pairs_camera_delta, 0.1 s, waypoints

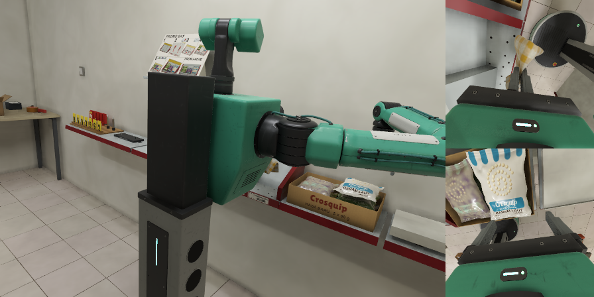R 567 71 1015, -7 96 27, 79 22 -57, 110. L 185 49 1192, -12 95 28, -53 18 -83, 5. Base. Camera 496, 8 -96 -26

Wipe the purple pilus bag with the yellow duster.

R: position x=+0 y=+0 z=+0 rotation rx=+0.5 ry=-0.3 rz=-0.5 | L: position x=+57 y=+22 z=-50 rotation rx=-0.5 ry=+2.0 rz=+0.2 grip=-5 | base forward=+0 left=+0 turn_left=+0.0
